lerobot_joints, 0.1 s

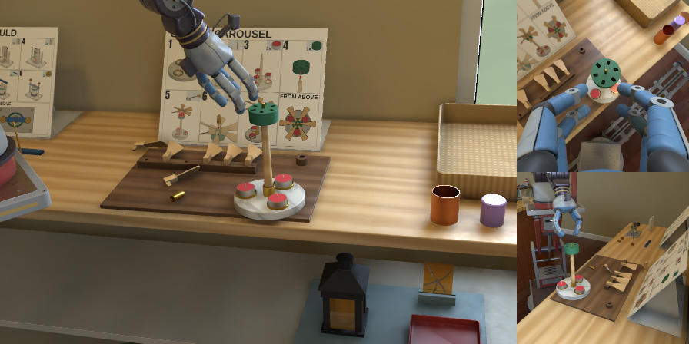R joints -2 27 134 1 -10 86, 649 21 259, 48 2 -88, 8 -100 2, 41, tips 18 -28 147, 18 29 147, -18 29 146, -18 -29 146. Torso joints 600. Base. Camera 59 -1078 731, 44 77 -45, 85 -52 -7
{"j1.pos": -2.5, "j2.pos": 26.6, "j3.pos": 134.4, "j4.pos": 1.2, "j5.pos": -9.8, "j6.pos": 86.4, "grip.pos": 33, "thumb_x.pos": 18.4, "thumb_y.pos": -28.4, "thumb_z.pos": 146.7, "index_x.pos": 18.4, "index_y.pos": 29.1, "index_z.pos": 146.5, "middle_x.pos": -18.4, "middle_y.pos": 28.8, "middle_z.pos": 146.2, "ring_x.pos": -18.4, "ring_y.pos": -28.6, "ring_z.pos": 146.3, "t1.pos": 599.5, "forward.pos": 0.0, "left.pos": 0.0, "turn_left.pos": 0.0}

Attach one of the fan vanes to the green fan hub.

{"j1.pos": -3.9, "j2.pos": 26.8, "j3.pos": 137.0, "j4.pos": -3.5, "j5.pos": -9.0, "j6.pos": 77.1, "grip.pos": 32, "thumb_x.pos": 18.4, "thumb_y.pos": -27.4, "thumb_z.pos": 146.6, "index_x.pos": 18.4, "index_y.pos": 27.9, "index_z.pos": 146.4, "middle_x.pos": -18.4, "middle_y.pos": 29.3, "middle_z.pos": 146.2, "ring_x.pos": -18.4, "ring_y.pos": -29.1, "ring_z.pos": 146.3, "t1.pos": 599.5, "forward.pos": 0.0, "left.pos": -0.1, "turn_left.pos": 0.0}
